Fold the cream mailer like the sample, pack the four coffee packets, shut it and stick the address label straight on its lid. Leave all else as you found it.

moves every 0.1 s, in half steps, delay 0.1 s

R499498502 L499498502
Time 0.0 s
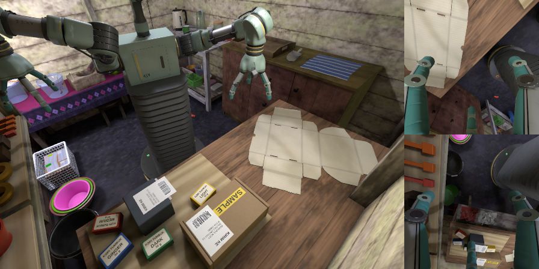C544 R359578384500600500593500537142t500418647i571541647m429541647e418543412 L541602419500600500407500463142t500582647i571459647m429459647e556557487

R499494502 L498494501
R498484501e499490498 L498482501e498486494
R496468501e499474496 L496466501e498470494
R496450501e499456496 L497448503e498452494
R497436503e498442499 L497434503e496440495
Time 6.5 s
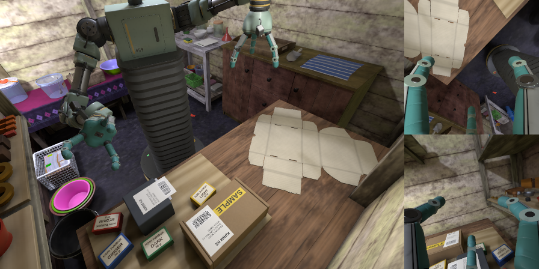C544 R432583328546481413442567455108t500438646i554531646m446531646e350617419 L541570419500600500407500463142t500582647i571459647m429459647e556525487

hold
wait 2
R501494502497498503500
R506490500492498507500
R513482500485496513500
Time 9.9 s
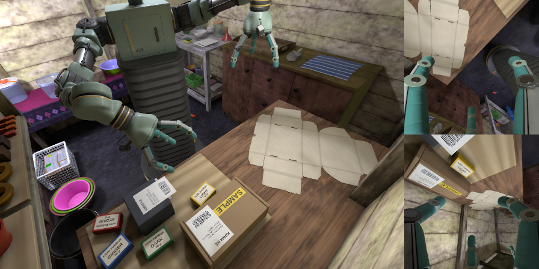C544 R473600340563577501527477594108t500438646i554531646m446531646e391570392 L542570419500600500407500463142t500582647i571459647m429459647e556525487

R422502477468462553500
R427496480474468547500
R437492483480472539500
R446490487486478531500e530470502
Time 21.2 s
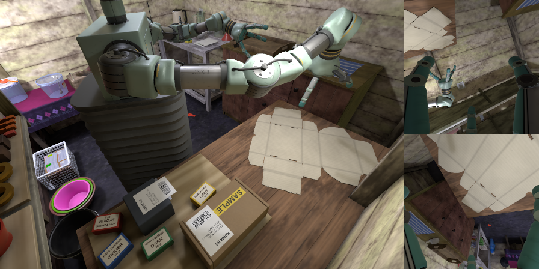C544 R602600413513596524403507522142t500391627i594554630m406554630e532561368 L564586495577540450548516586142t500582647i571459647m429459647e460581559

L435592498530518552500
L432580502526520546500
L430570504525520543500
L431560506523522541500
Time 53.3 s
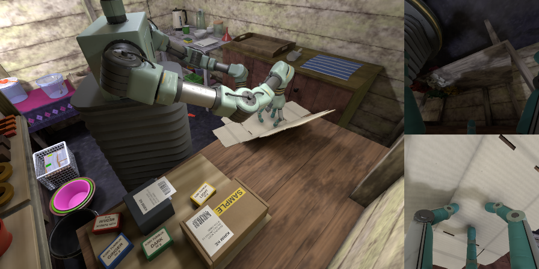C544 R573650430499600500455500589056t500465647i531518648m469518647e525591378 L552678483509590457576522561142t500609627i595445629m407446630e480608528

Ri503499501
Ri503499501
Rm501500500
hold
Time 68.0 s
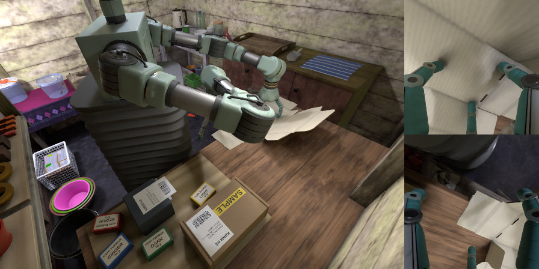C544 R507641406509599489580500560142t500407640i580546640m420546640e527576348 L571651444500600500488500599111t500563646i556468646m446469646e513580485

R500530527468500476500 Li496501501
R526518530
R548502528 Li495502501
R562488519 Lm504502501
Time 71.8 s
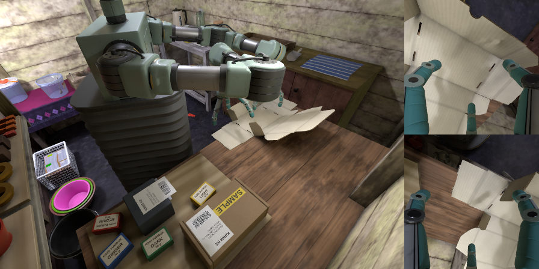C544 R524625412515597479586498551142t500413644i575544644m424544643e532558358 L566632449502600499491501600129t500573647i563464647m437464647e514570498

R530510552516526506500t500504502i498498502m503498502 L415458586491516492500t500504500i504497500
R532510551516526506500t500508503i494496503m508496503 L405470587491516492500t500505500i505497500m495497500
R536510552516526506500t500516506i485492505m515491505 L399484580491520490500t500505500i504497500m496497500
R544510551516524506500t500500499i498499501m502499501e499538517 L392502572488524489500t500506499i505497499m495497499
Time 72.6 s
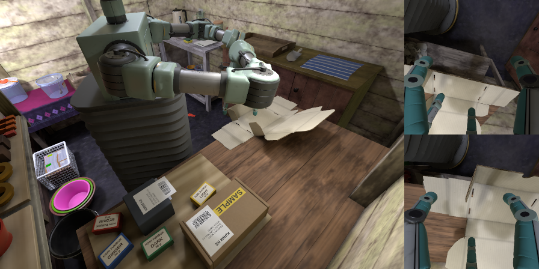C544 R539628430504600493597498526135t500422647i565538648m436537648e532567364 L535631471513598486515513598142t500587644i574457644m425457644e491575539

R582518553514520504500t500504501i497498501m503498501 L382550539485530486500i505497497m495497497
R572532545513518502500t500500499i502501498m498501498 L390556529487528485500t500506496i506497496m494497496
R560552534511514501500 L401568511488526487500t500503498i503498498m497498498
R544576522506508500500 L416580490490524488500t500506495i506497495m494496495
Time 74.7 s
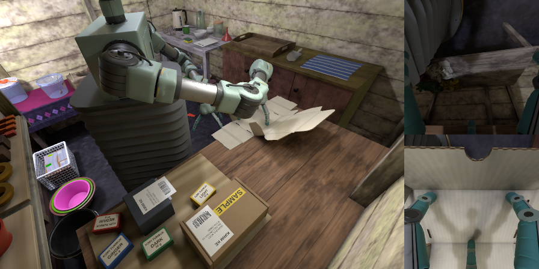C544 R557651441501600500599499514138t500422646i566538647m433538647e527585377 L504676450522590462553522582142t500608628i595445629m406446630e463614536

L502498499
Rt500503501
Rm502502501
hold
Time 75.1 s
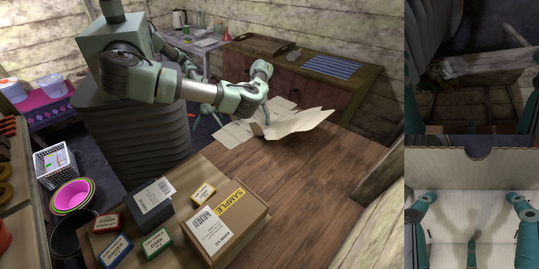C544 R557651441500600500599500514139t500422646i567539646m433539646e527585377 L504676450522590462553522582142t500608628i595445629m406446630e463614536

hold
Ri501500500 L514500483
Rm502501501 L526496467
L528484460
L519468467
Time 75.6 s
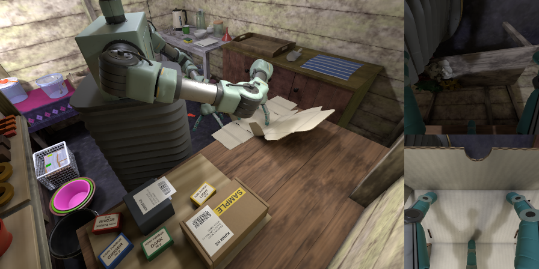C544 R557651441500600500599500514139t500423646i567539646m433539646e527585377 L507676448522590462553522582142t500608628i595445629m406446630e467615533

Rt500503501 L509450481
L503436489500496500500
Rt500504502 L503428497499488498500
L507426502499478498500m497498497
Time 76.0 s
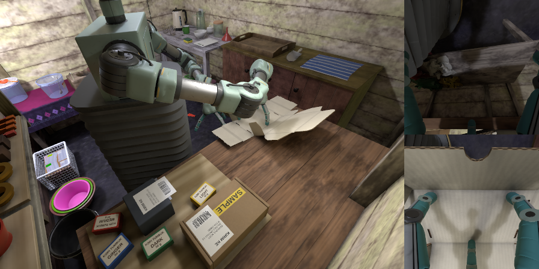C544 R557651441500600500599500514139t500422646i567539646m433539647e527585377 L508669445522590463552522583142t500608628i595445629m409448632e471613532

L515430508499466498500m495496495
L525438515500458500500m493496494
L536456523500462500500m492496493
Rt500504501 L538474524500472500500m493498493
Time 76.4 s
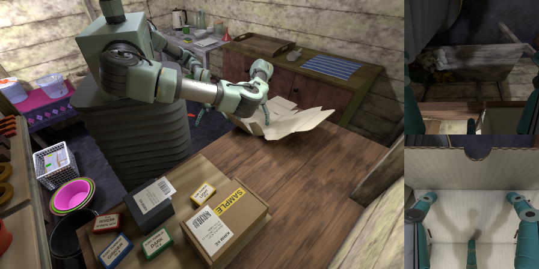C544 R557651441500600500599500514139t500423647i567539646m433539647e527585377 L511659446528590467537522590142t500608628i595445629m407445631e473611532

Rm503500500 L518490511500488500500m494499495
L488500493500504500500
Ri500499501 L463514482498518501500
L449528484498528501500m497501498
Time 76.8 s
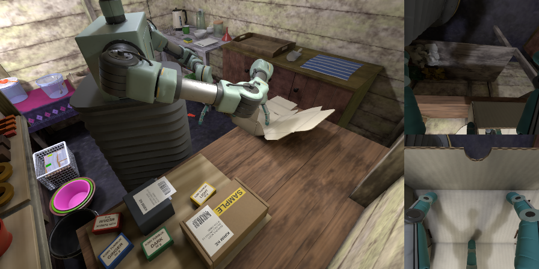C544 R557651441500600500599500514139t500423647i567539646m433539646e527585377 L513657448530590469532521592142t500608628i595445629m402443626e474610533

Rm503500501 L444528508498524501500m499502499
L445520531500516500500m501502500
L456510534m502501501
Rt500505501m503500502 Lm500499499
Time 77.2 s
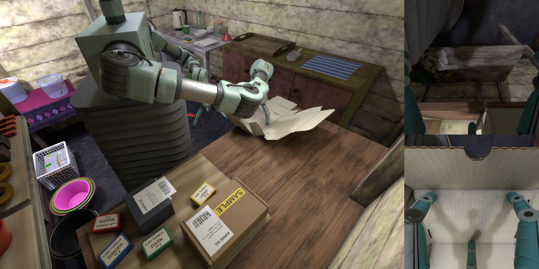C544 R557651440500600500599500514139t500423647i567538647m433539646e527585377 L504661449526590465543522588142t500608628i595445629m406447630e467611537

L490500509m499498498
Ri500499500
Rm503499501 L500498500m498498498
Ri500499499
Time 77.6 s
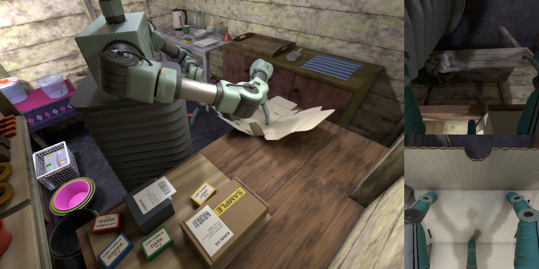C544 R556651441500600500599500514139t500423646i567539647m433539647e527585377 L502662451526590465543522587142t500608628i595445629m407447631e466610538

R495510497500498500500 L497478511505502503500t500499501i498501502m499499500
R495502497500494500500 L490444530512508507500
R493498492502484499500 L496412551520510511500i499501501m502501502
R491498484501470498500 L512394563520512513500t500494504i493504506m508505507
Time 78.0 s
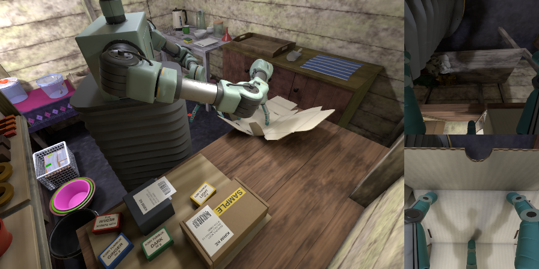C544 R556651441500600500599500516138t500424647i567539646m433539647e527585377 L502656455523592468545519587142t500607629i594446630m406446630e469605540

R489500476501458498500m504499501 L535392569520512513500t500497503i497502502m503502502
R487500470499452498500 L558392568519510513500i497501501m502501500
R486502469499448498500t500501500i500499501e493518471 L572394568518510511500t500498502i498501500m501500499
R486504469499448498500 L583394569518510511500t500497502i499501501m501500500
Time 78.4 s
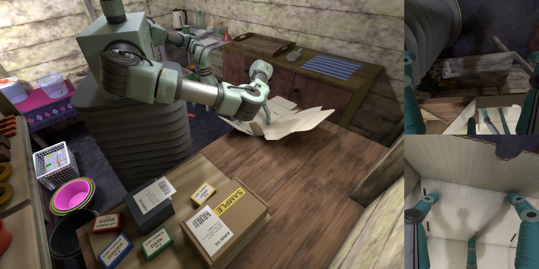C544 R555650437500600500593500538134t500426647i566540646m436538647e527585372 L509640466515596477549513586142t500604632i589448633m411448633e478587546

R488504474499456498500i501497501m499500500 L585394569518510511500t500491506i491505506m508505506
R490504482500470500500t500499500m498501499 L586394571518510511500t500498501i497502502m502502502
R491504478500476500500i503495500m496502499 L579414549517502514500t500494503i491505505m509505505
R491504463498474501500t500498500m495503498 L568446511516488518500t500501500i501499499m499500499
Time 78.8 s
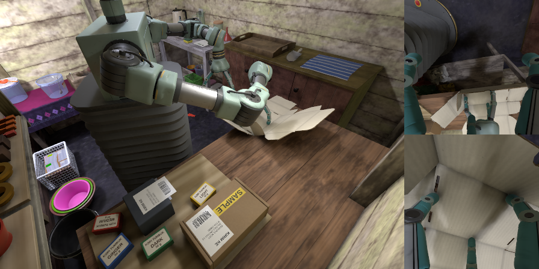C544 R554650434501600501584499554132t500425647i564541647m438536648e527587369 L522624478508599485552508585142t500598635i584452637m416451637e483570547

R490504445498466501500i505495500m494504498 L555480475513474521500t500502499i499500501m502501501e574466434
R490506430498460501500t500497500i505495500m493504498 L550500450513466523500t500499501i496503503m505503503e581478420
R489506422498458501500t500495499m491504497 L547508442511462524500t500501500i500501500m500500501e575488415
R489506420498456501500t500494498i505496499m489504497 L547510440511460524500t500495503i494504503m506503503
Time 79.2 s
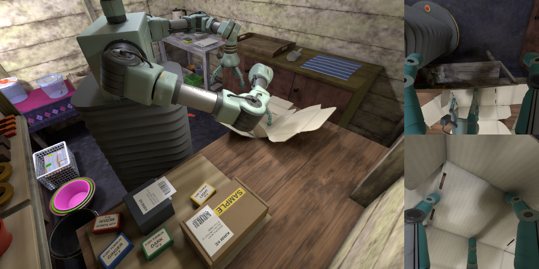C544 R553650427500600501573499568130t500428648i565538648m440537648e526587361 L530622474497600492538508592142t500597636i581454639m419454639e495565537

R491506419498456499500t500493498m488504497 L547510442511460524500t500498502i501499500m498499500
R489506422498456499500t500492498m487504496 L548510444511460524500t500496502i496502502m505502502
R489506422498456499500t500491497i506496498m486504495 L548510444512462526500t500492504i489506506m512507506
R491506421498454501500t500490497m485505495 L548510444512462526500t500499501i499500501m502501502
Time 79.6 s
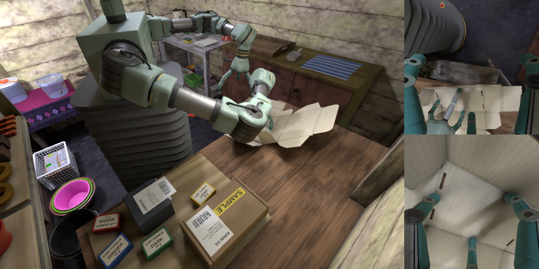C544 R552650416501600501557499582130t500427648i564538647m438537648e524588351 L538624465484599496516506598142t500593639i577456641m423456641e505562523

R491506421498454501500t500490497m485505495 L548510444511462524500t500495503i494503503m507504504
R491506421496454501500t500490497i508498499m485506495 L548510444511460524500t500503499i503498499m497498499
R490506424496456501500t500490497 L539508455508468521500t500501500i505498498m495497497
R490508424496456501500t500490496i509498498m487506494 L524504470506478513500
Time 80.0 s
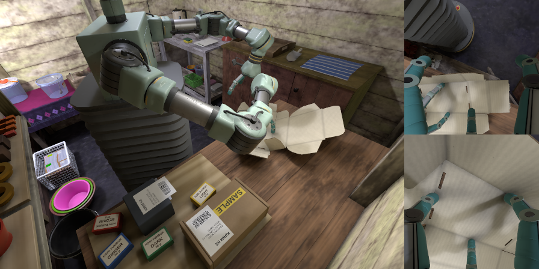C544 R552650405502600501536498593140t500423646i566537647m430540646e521588341 L545626457471596497495501600142t500592640i576456642m425456643e512561507

R490510424498454501500t500492497m491503496e471514446
R490508424498454501500t500496499i506498498m497499498e470514446 Li501499499
R489504426498452501500t500510504i494495502m503497502
R489502426496454501500t500522506i480489505m518490508
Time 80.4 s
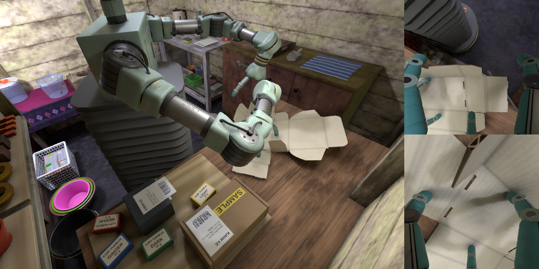C544 R552651394501600501513499599142t500417645i569538646m422544641e516589332 L547627455469595497490500600142t500593640i580454640m421454640e513561504

R491502440498460501500t500531505i466482504m531482510
R494504458498474501500t500531503i460478501m538478508
Rt500516501i476485501m522488504
R499512490t500500501i495495501m504498502 L502500499
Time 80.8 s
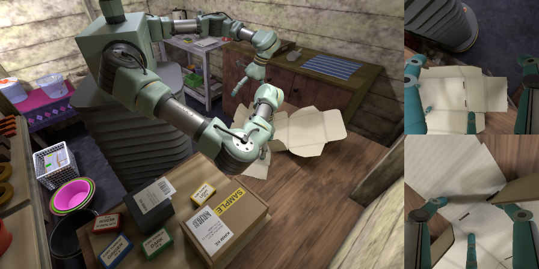C544 R551649387501600501496499600085t500448650i538523650m452528651e514588326 L546626455469595497490500600142t500593640i580454640m421454640e513561504

Rt500488500i512506501m499500499
Rt500484499i517509500m494503498
R494510495t500486498i520511499m489505497 L500500506500502500500
R492498500t500490498i521511499m488506498 L514508542500514500500
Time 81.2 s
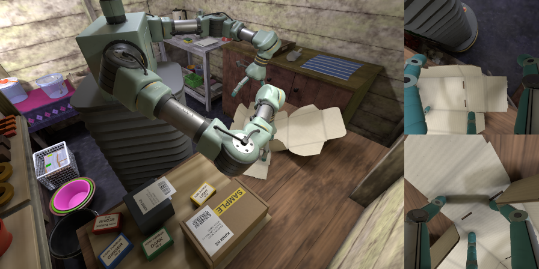C544 R552649386500600501496499600100t500434649i540525650m448531650e514588326 L547627455469595497491500600142t500593640i580454640m421454640e513561504

R489482505t500493498i522511498m490505498 L531520585500526500500
R490474515498502499500t500495499i517508498 L547530622500538500500
R494468529499504498500i508504498m495503498 L552534639499542498500
R495474541499508498500t500496499i507504498m494504498 L552538641499544498500
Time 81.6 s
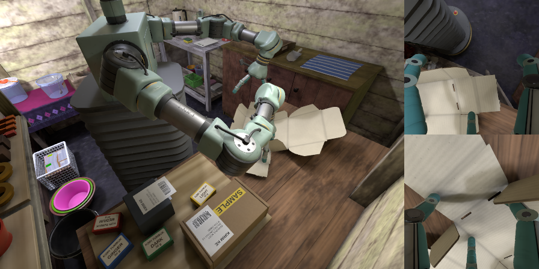C544 R551647388500600501497499600128t500426648i562536648m438535648e515587326 L553631470469595502507500600142t500593640i580454640m420454640e512565507

R495480547499510498500t500497499 L551540635499542498500
R494486552500510500500 L541548617502538499500
R493486554500510500500 L532556593502530499500
R493488554500510500500 L520568561502520499500
